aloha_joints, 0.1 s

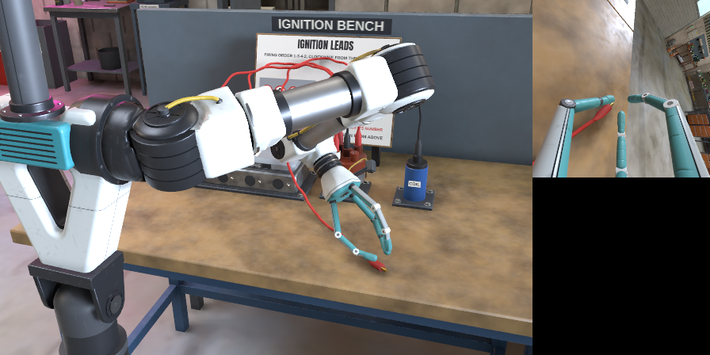R joints 107 50 -137 116 91 -108 -112, 371 -466 52, -46 -66 -59, -88 26 40, 29, tips 0 -21 199, 18 10 199, -18 11 199. Torso joints 366. Base. Camera -615 -610 699, 84 34 -43, 36 -93 -4
[1.868, 0.866, -2.385, 2.022, 1.590, -1.886, -1.950, 0.17, 0.000, -0.021, 0.199, 0.018, 0.010, 0.199, -0.018, 0.011, 0.199, 0.366, 0.000, 0.000, 0.000]

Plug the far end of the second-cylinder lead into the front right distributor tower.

[1.835, 0.837, -2.369, 1.969, 1.617, -1.872, -1.939, 0.17, 0.000, -0.020, 0.199, 0.018, 0.010, 0.199, -0.018, 0.011, 0.199, 0.366, 0.000, 0.000, 0.000]
